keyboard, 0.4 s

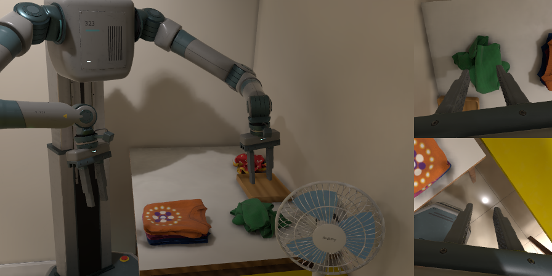R -303 578 1091, 17 97 -14, -55 -2 -84, 41. L 217 557 1266, 12 99 2, -94 12 -32, 53. Base. Camera 1539, 2 32 95, 100 -5 0

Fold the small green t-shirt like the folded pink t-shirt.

L> d16 f26 s4 e8 j2 x6
